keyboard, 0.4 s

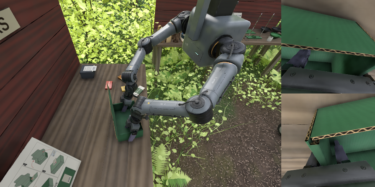R -115 832 655, -32 94 -9, 25 -1 -97, 36. L -59 832 450, -32 93 -17, 28 -8 -96, 94. Base. Camera 855, 1 72 70, 100 -2 0

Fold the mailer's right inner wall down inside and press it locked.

R> a4 r9 s2 L> a3 r12
